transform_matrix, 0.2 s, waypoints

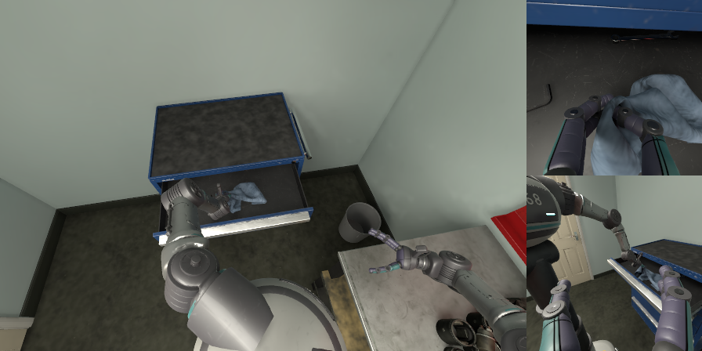R 320 -96 348, -34 94 -7, 94 34 -1, 83, tips 0 -50 96, 8 49 97, -8 49 97. L 323 444 66, 57 46 -68, 63 -77 1, 0, tips 0 -1 91, 8 -6 96, -8 -4 96. Camera 38 40 925, 45 31 -84, 57 -82 0
right matrix: -0.012 0.940 -0.341 0.320 0.070 0.341 0.937 -0.096 0.997 -0.013 -0.070 0.348; gripper: 0.083; thumb: 0.000 -0.050 0.096; index: 0.008 0.049 0.097; middle: -0.008 0.049 0.097
left matrix: 0.525 0.634 0.569 0.323 0.436 -0.774 0.460 0.444 0.731 0.007 -0.682 0.066; gripper: 0.000; thumb: 0.000 -0.001 0.091; index: 0.008 -0.006 0.096; middle: -0.008 -0.004 0.096

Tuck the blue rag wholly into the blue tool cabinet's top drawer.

left matrix: 0.494 0.692 0.526 0.305 0.480 -0.721 0.499 0.462 0.725 0.006 -0.688 0.043; thumb: 0.000 -0.006 0.089; index: 0.008 0.004 0.091; middle: -0.008 0.005 0.091
